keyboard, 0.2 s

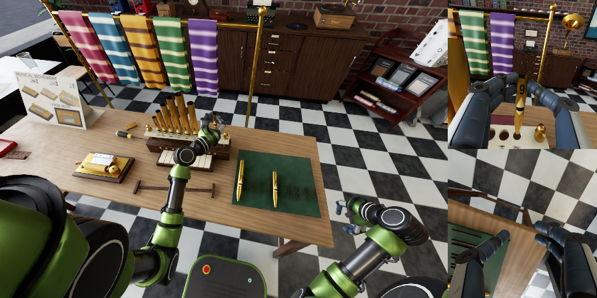R 470 699 197, 9 100 4, 24 1 -97, 39, tips 0 -29 145, 12 28 146, -12 27 146. L -42 505 575, 14 0 99, 99 0 -14, 11, tips 0 14 144, 12 -14 147, -12 -14 146. Base. Head 11 52. Camera 770, 0 79 62, 100 0 0

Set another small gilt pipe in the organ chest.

R> x1 L> f22 w1 x11
